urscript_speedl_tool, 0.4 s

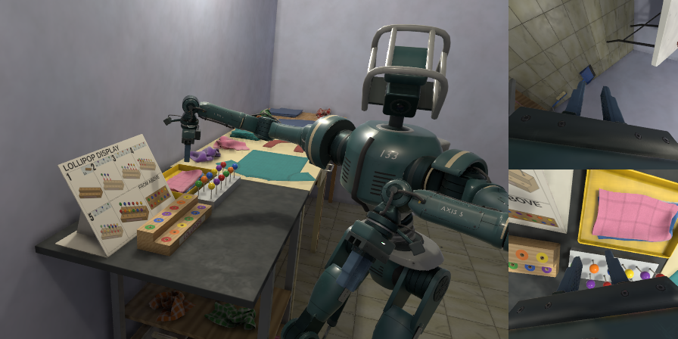R -232 482 1499, -6 100 6, -12 -7 99, 40. L 224 477 705, -47 82 -33, -67 -57 -48, 28. Base. Camera 659, 2 33 94, 100 -7 0

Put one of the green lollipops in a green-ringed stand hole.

speedl(in_tool([-0.034, -0.041, 0.007, 0.03, -0.01, -0.32]), a=5) # right
rq_move(162) # right
speedl(in_tool([0.000, 0.000, 0.000, 0.00, 0.00, 0.00]), a=5) # left
rq_move(190) # left
set_base([0.000, 0.000, 0.000])
